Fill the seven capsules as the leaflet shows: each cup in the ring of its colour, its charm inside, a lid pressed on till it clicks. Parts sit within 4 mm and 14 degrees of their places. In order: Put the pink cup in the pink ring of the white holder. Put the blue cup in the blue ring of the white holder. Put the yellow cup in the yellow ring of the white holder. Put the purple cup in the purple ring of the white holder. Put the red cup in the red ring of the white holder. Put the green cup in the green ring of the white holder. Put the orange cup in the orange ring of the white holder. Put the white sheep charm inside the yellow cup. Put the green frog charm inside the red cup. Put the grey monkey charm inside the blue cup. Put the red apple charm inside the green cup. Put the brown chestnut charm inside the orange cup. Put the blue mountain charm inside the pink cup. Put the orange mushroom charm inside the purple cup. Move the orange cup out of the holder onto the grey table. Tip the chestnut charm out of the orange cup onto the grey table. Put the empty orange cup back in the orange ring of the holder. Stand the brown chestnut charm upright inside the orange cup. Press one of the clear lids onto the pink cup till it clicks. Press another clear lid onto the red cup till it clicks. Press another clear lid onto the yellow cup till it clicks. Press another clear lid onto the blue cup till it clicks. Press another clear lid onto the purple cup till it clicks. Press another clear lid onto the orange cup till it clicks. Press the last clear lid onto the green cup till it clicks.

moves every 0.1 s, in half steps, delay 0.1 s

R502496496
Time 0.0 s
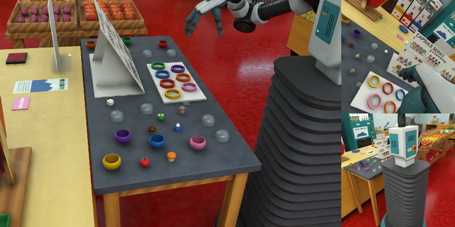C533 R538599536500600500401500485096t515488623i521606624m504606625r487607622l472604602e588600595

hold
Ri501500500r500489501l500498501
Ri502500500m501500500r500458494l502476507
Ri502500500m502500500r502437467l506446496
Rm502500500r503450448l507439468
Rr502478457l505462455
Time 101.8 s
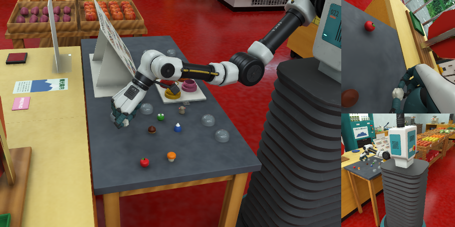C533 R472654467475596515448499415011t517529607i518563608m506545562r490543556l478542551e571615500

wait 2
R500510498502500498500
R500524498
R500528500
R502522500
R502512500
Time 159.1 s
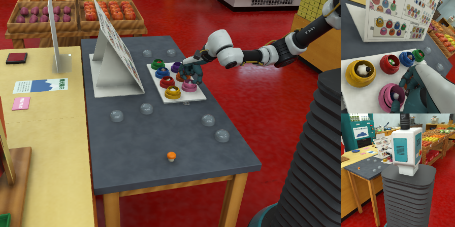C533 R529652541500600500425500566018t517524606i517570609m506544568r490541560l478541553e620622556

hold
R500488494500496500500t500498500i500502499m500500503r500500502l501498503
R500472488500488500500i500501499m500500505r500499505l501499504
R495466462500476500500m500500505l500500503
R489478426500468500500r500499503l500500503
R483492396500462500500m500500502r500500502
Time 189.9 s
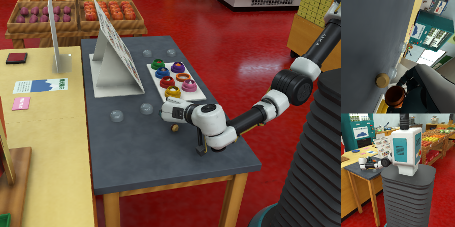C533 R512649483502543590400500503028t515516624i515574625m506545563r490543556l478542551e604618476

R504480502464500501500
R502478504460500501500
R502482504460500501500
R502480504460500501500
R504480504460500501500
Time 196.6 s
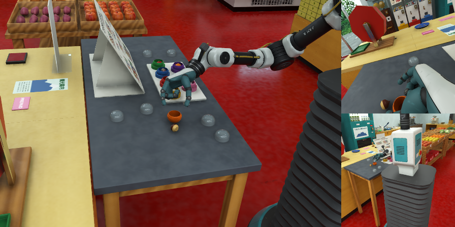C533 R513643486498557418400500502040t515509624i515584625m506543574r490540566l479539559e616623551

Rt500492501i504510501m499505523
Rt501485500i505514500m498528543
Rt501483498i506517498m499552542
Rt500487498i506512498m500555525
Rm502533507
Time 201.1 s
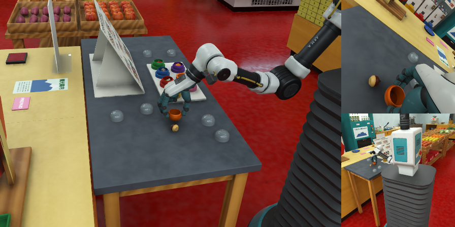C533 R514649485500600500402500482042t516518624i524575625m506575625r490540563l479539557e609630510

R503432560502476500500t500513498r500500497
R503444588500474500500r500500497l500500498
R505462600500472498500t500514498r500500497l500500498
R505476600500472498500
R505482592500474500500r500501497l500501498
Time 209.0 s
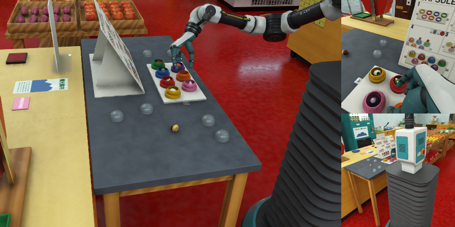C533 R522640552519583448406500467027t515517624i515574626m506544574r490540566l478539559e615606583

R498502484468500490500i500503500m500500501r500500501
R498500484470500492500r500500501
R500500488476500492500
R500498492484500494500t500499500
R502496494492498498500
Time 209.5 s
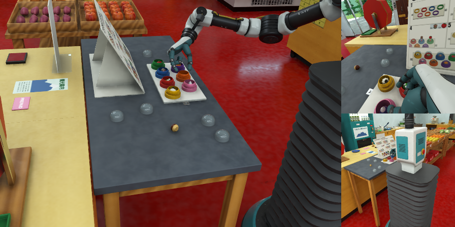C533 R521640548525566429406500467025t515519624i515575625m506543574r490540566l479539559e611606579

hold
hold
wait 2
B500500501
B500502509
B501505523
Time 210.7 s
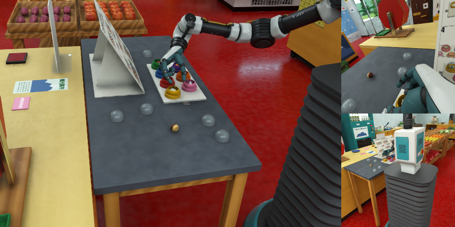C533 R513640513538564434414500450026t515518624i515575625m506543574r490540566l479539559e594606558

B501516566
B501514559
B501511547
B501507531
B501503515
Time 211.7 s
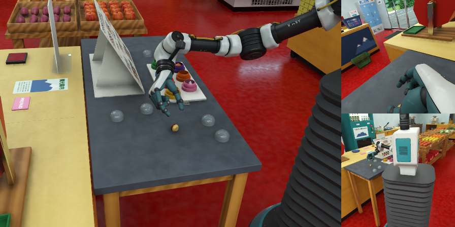C533 R512640471552564444427500432026t515518624i515575625m506543574r490540566l479539559e582606534

hold
hold
R506508504
R508524506500502500500
R508542504
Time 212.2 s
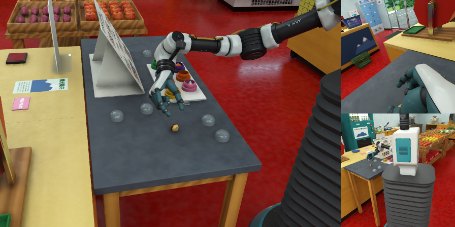C533 R513641471552564444427500432026t515518624i515575625m506543574r490540566l479539559e583607535

R506552502
R504550500
R502542500
R502530498
R504520500
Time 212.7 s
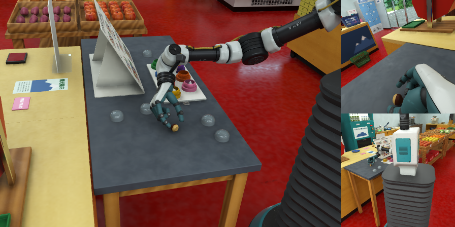C533 R513654471552564443426500432026t515518624i515575625m506543574r490540566l479539559e583610529

R504510500
R504504500
hold
hold
R502496500t500505500i499496500
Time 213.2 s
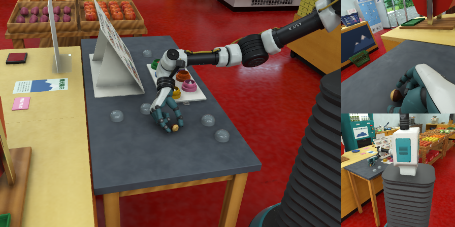C533 R513657471552564443426500432026t515518624i515575625m506543574r490540566l479539559e582610528

hold
Rt500505500i500495500
Rt500504500i500495500
Rt500504500i500495500
Rt500504500i500495500
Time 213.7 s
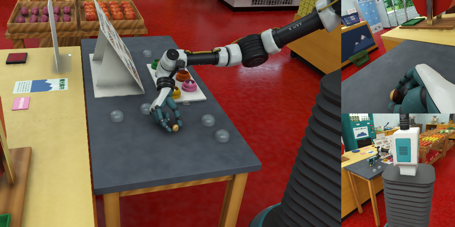C533 R513657471552564443426500432016t515525624i515568625m506543574r490540566l479539559e582610528

Rt500504500i500495500
Rt500504500i500495500
Rt500505500i500497500
Rt500503499i500496499m500500499r500500499
Rt500504498i501495498m500500497r500500497l500500498
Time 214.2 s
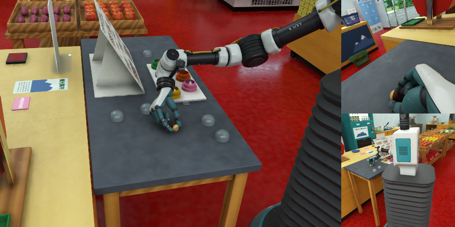C533 R513657471552564443426500432011t515529625i515565626m506543574r490540566l479539559e582610528

Rt500506498i501492498
Ri501494499m500500497r500500497l500500497
Rm500500497r500500497
hold
hold
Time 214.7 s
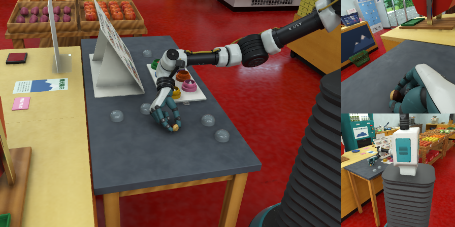C533 R513657471552564443426500432010t515529624i515564626m506544569r490540561l479539556e582610528

Rm500500499r500501499l500501499
R504496500502500502500
R504492500506500506500
R504488498514500512500
R506486498522500518500
R506484496526500524500
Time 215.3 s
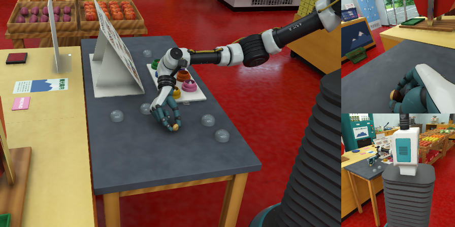C533 R513656471547573450426500432010t515529624i515564626m506544569r490541561l478540555e585611532

R508482494528500526500
R508482494530500528500
R506482494530500528500
R506484494528500526500
R506486494528500526500
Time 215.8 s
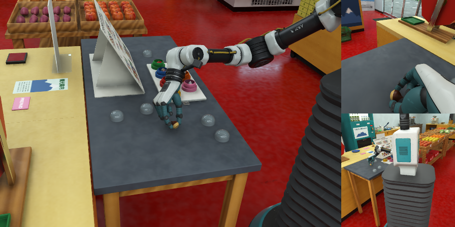C533 R513653471527592470426500432010t515529624i515564626m506544569r490541561l478540555e590615535

R508486494530500526500
R508486494530500526500
R506486494530500526500
R506488494530500526500
R506488494530500526500
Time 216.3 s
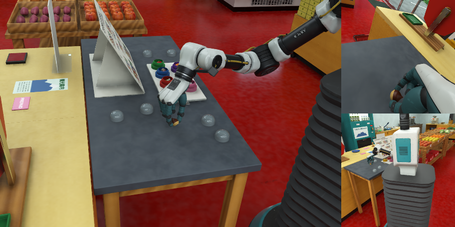C533 R513651471504600495426500433010t515529624i515564626m506544569r490541561l478540555e596622529

R508490494530500528500
R508492494532500528500
R508494494532500526500
R506494492530500526500t501506499
R508498494530500526500
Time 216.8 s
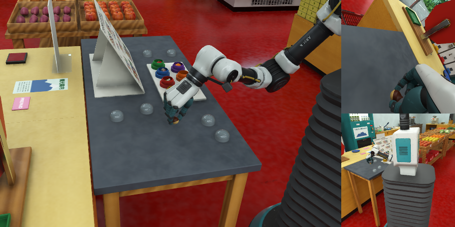C533 R514649470481596521426500433010t515529624i515564626m506544569r490541561l478540555e604630515

R508500494532500528500
R508504494532500528500
R508504492530500528500
R508506494530500526500
R508506494528500524500
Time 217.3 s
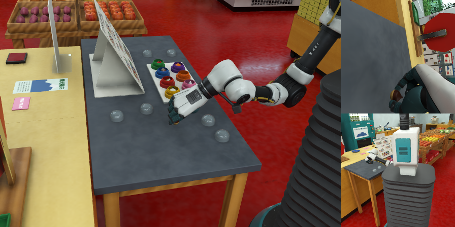C533 R514650470461582542426499432010t515529624i515564626m506544569r490541561l478540555e613636504

R506504494522500518500
R504502496514500514500
R504500498508500508500
hold
hold
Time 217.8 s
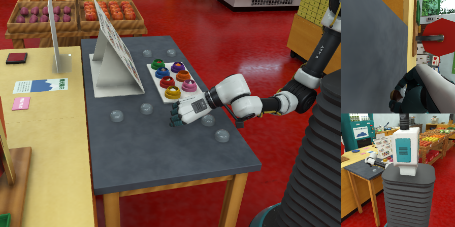C533 R515651469452570553426500432010t515529624i515564626m506544569r490541561l478540555e621638498

hold
R500510500
R500524500
R500528500
R502522498
hold
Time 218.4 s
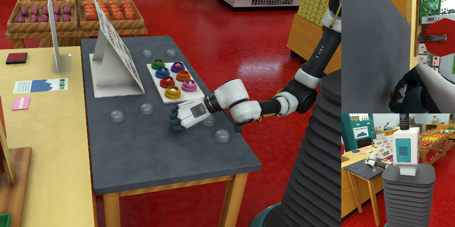C533 R514657469452570553426500433010t515529624i515564626m506544569r490541561l478540555e621638498

R502502498t501504500i500495499
Rt500501500i500498500
Rt500499500i500501500
Rt500497500i500503500
Rt500495500i500505500
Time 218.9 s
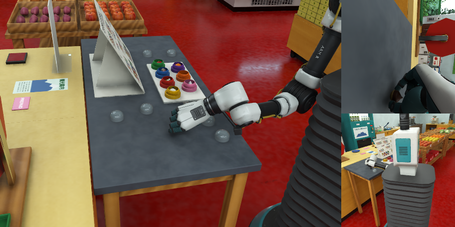C533 R514657469452570553426500432013t515527625i515566626m506544569r490541561l478540555e622638498

Rt500495499i500507499m500500502r500500502l500500502
Rt500498499i500504499l500499503
Rm500500502
Rm500500502r500500502l501499502
Rm500500502
Rm500500502r500500502l500500501
Rm500500502r500500502l500500501
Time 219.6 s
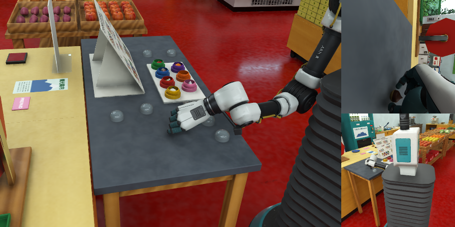C533 R514657469452570553426500432019t515523624i515571625m506543573r490541565l479539559e622638498

Rm500500502
Rr500499501
R502494500496500496500
R502488502490500492500
R500480502484500486500
R498476504478500480500
R498472504472500476500
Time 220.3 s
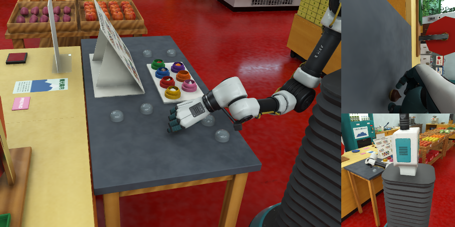C533 R514656470456575548426500432019t515523624i515571625m506543574r490540566l479539560e619638500

R498470504470500474500
R500470502470500474500
R498472502470500474500
R498474504470500474500i500499500
R498476504472500474500
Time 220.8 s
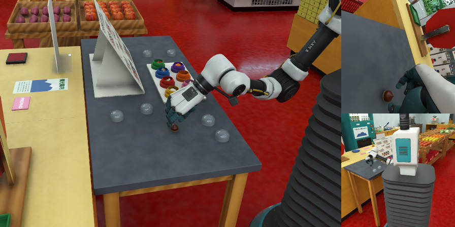C533 R514650470477594525426500432019t515523624i515571625m506543574r490540566l479539560e605631513

R498476506472500474500t500495500i500504500
R498476506472500476500
R498478506476500480500
R500482504482500484500
R500486502488500490500
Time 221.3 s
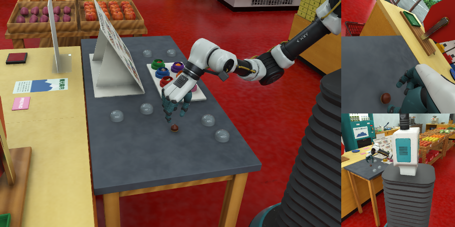C533 R514646470497600503426500433026t515519624i515575625m506543574r490540566l479539560e596623526

hold
hold
hold
hold
Rt500497501i500505501
Rt499488502i499514502
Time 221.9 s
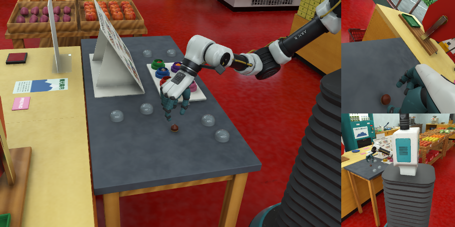C533 R514645470500600500426500433028t515517624i515576625m506543574r490540566l479539560e595622528

Rt500478501i500523500
Rt500475498i500524497
Rt501482497
hold
Rt500496499
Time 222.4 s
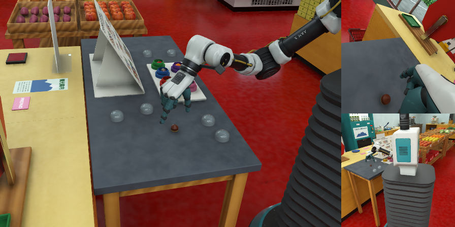C533 R514645470500600500426500432070t515489623i515605624m506543574r490540566l479539560e595622528

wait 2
R502506498500494500500t500509502i500492502
R502514496500488500500t500516501i500482498
R504518496500486500500t500516499i500484497
R502514496500488500500t500511494i500487489
R502508498500492500500t500510488i501488485
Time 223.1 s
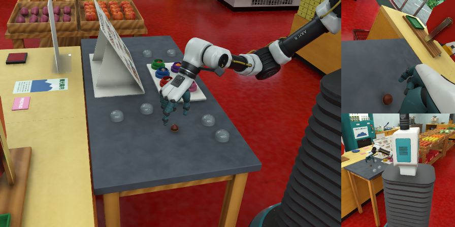C533 R514648470500600500432500427046t515504623i515587622m506543574r490540566l479539560e595622528

Rt501510485i502489488
Rt501511488i501491494
Rt500506493i500498498
Rt500503498i500497500
Ri500499499
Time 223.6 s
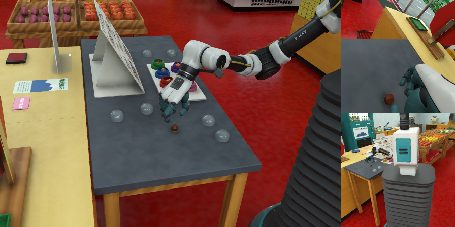C533 R514649470500600500433500425025t516518606i516573608m506543574r490540566l479539560e595622528

Rt500506499i501493498m500500499r500500499l500500499
Rt500502500i500498500m499500500r499500500l501500500
Rt501507498i501493498m500500498r500501499l500500499
Rt501500500i500503501m500500501r500500501l500500501
hold
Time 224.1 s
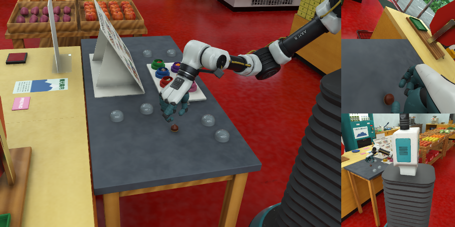C533 R514649470500600500433500425016t517524605i517567606m506543573r490540565l479539559e595622528

Rt500498501m500500501
hold
hold
R504500500500494500500
R504502500500486500500
R502506500502478502500
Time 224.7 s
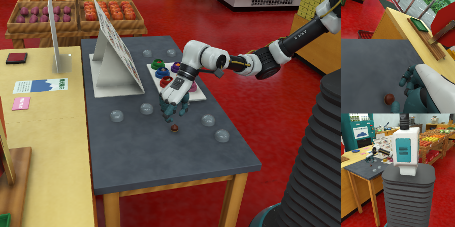C533 R514650470500600500437500423020t517522606i517572608m506543574r490540566l479539560e594621528

R502510500500474502500
R502524500500480500500
R502534500
R502534498500498500500
R504526500t500505500i500495500
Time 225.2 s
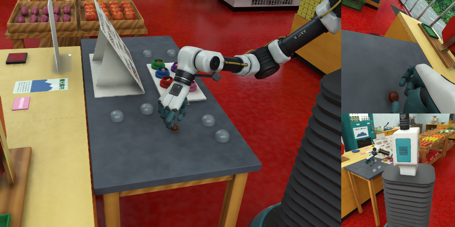C533 R514656470500600500448500415020t517522606i517572608m506543574r490540566l479539560e594622527

R502516500
Ri500495500
Ri501495500
Rt501501500i501495500
Rt501502500i501495500
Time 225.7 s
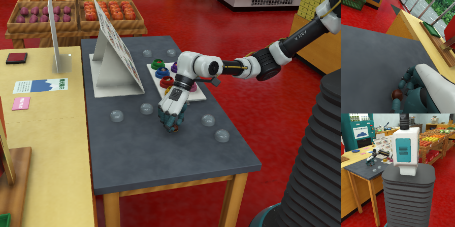C533 R514659470500600500448500415011t517528606i518564608m506543574r490540566l479539560e595622527

Rt500503500i500495500
Rt500499500i500499500
Rt500502498i500497498m500500499r500500499l500500499
Rt500504498i501496497m500500497r500500497l501500497
R502490500m500500497
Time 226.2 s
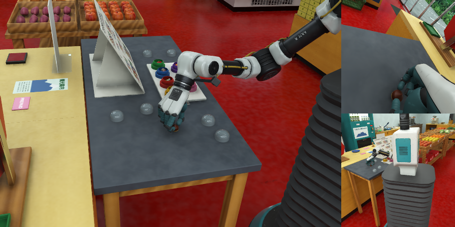C533 R514659470500600500448500415010t518528606i518563608m506543573r490540565l479539559e595622527

R504472500500498500500t500505498i501494497m500500497r500500497l501501497
R500452508500496500500m500500497r500500497l501500497
R492436526500494500500i501494498m500500497r500500497l500500498
R485434542500494500500m500500497r500500497l500500498
R481440554
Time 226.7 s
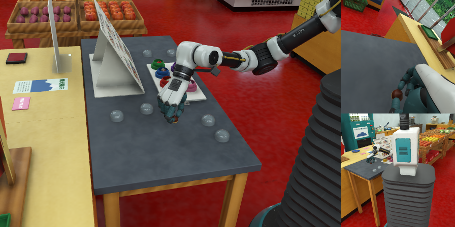C533 R512650473500600501450500413009t518529607i518563608m506543568r491540561l479539555e592619531

R481456550500496500500m500500497r500501497l500501498
R485470540
R492480524m500500497l500501498
R500488510m500501498r499501498
R502494502
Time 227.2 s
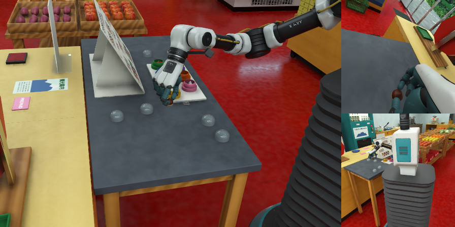C533 R508641484500600501452500412009t518529607i518563609m506544564r490541557l479541552e587607542

hold
Rt499503498i501493497m500501499r500502499l500501499
hold
B500498493
B499495478
B498491461
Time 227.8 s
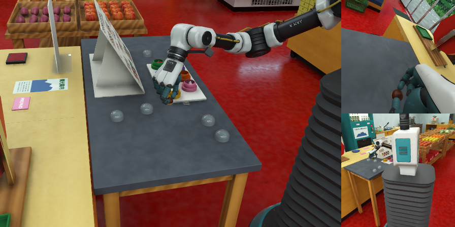C533 R508641488500600501450501414010t518529607i518563609m506545563r490543556l478542551e589607545

R502496504498498500500 B496488448
B495486438
B495485431
B496485430
B496485433
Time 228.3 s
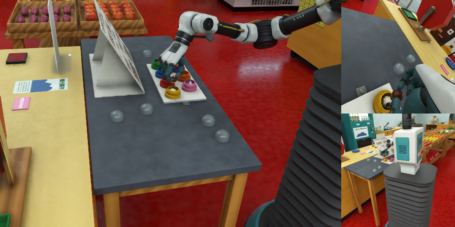C533 R514641533500600500432500426010t518529607i518563609m506545563r490543556l478542551e605607570

B496486440
B497489452
B498493467
B499497484
hold
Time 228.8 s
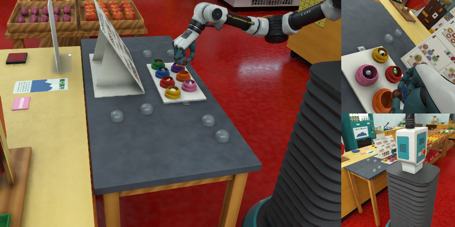C533 R523641562500600499422500438010t518529607i518563609m506545563r490543556l478542551e619607584

hold
hold
hold
hold
hold
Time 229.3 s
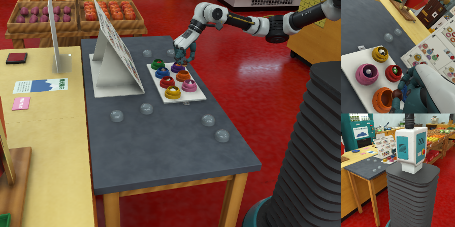C533 R523641561500600500422500438010t518529607i518563609m506545563r490543556l478542551e619607584

hold
R502510494
R502526492
R502536494
R502534498
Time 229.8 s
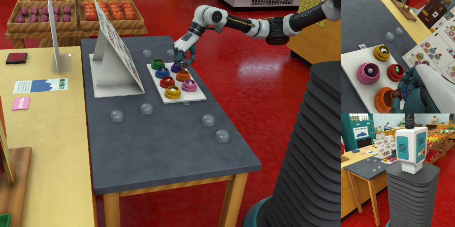C533 R523646560500600500422500438010t518529607i518563609m506545563r490543556l478542551e619610582

R502528498
R502520498
R502510498
R502504498t499502499i501495497
Rt500501499i500498499
